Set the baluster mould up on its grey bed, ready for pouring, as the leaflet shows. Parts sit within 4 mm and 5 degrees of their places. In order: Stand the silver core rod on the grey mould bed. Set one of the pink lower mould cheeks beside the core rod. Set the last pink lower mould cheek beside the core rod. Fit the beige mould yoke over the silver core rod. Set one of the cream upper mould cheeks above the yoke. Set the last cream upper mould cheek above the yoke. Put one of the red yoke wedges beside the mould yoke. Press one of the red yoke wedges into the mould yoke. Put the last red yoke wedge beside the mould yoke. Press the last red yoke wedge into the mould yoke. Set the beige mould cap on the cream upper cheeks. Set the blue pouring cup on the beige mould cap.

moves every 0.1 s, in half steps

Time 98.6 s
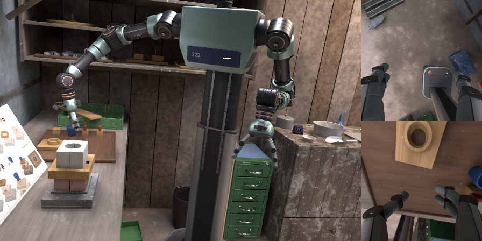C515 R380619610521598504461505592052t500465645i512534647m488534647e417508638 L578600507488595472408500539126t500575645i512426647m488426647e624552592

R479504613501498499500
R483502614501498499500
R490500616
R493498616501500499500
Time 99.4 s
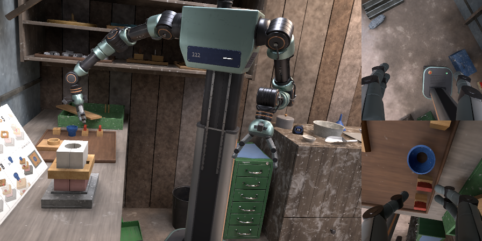C515 R377621651523597504460505592052t500465645i512534647m488534647e422509644 L578600507488595472408500539126t500575645i512426647m488426647e624552592

hold
R501498501
R501498499
hold
hold
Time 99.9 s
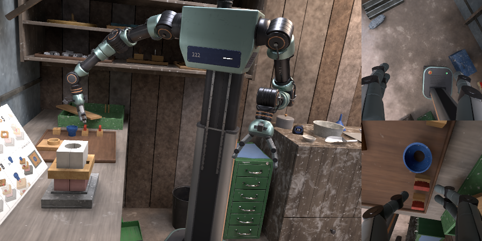C515 R377621652523597505460505592052t500465645i512534647m488534647e422510645 L578600507488595472408500539126t500575645i512426647m488426647e624552592

hold
R499516496500498500500
R497538494
R502548493
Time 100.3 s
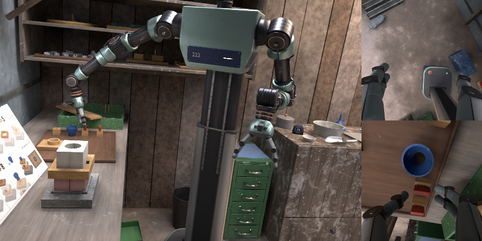C515 R376626651523597504460505591052t500465645i512534647m488534647e424517643 L578600507488595472408500539126t500575645i512426647m488426647e624552592

R502540496
R503524497
hold
hold
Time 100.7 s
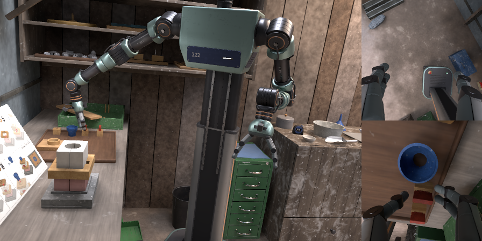C515 R376631650523597505459505591052t500465645i512534647m488534647e426526639 L578600507488595472408500539126t500575645i512426647m488426647e624552592

hold
R501498501t500508500i500492500m500492500
R500498503499502501500t500511500i500489500m500489500
Rt500501500i500499500m500499500
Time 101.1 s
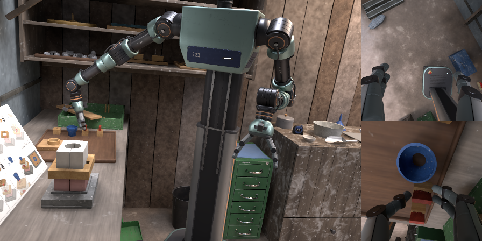C515 R376631651522597504460505592038t500472645i512527647m488527647e426526639 L578600507488595472408500539126t500575645i512426647m488426647e624552592

Rt500505499i500496499m500496499
Rt500501500i500499500m500499500
Rt500507499i500494499m500494499
Rt500510498i500491499m500491499
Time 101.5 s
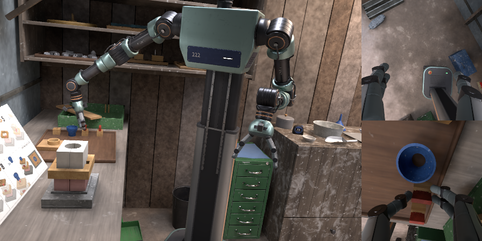C515 R376631651522597504460505592035t500473645i512524646m488526646e426526639 L578600507488595472408500539126t500575645i512426647m488426647e624552592

Rt500513497i500490498m500489498
Rt500511497i500493498m500489497
Rt500511497i500494498m500486496
R503498500t500511497m500485496
